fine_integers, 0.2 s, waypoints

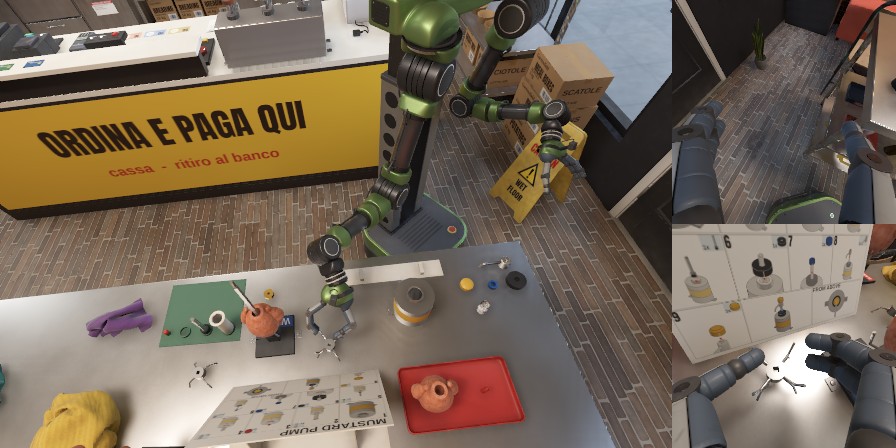R 309 -822 913, 39 -77 -50, -82 -54 19, 40, tips 0 -28 131, 12 29 134, -12 29 132. L 466 118 913, 76 -21 -61, -26 -97 1, 126, tips 0 75 145, 12 -74 146, -12 -74 146. Base. Camera 575 -914 1830, -47 32 -82, 65 75 -8
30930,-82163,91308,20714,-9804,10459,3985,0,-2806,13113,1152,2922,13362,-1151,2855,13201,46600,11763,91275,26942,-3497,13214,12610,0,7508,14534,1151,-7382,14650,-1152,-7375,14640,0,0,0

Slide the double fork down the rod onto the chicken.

32753,-82681,89995,21637,-8219,11020,4553,0,-3248,13043,1151,3226,13199,-1152,3160,13135,46609,11751,91275,26941,-3487,13211,12610,0,7534,14524,1151,-7419,14636,-1152,-7412,14627,3,7,0
